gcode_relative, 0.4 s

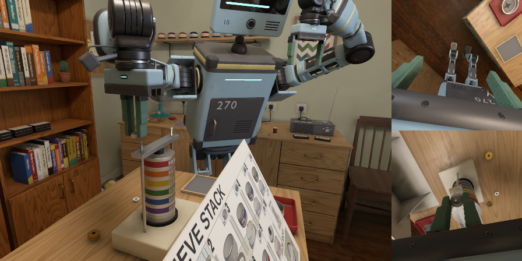R 581 -473 300, 0 0 -100, -72 -70 0, 21. L 339 136 456, 0 0 -100, 0 -100 0, 110. Base. Camera 1064 -497 421, -92 29 -25, 30 95 2

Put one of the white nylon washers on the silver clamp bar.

T1 G91 G1 X-5.5 Y6.6 Z-4.6 A0.0 B0.0 C0.0 S10.3
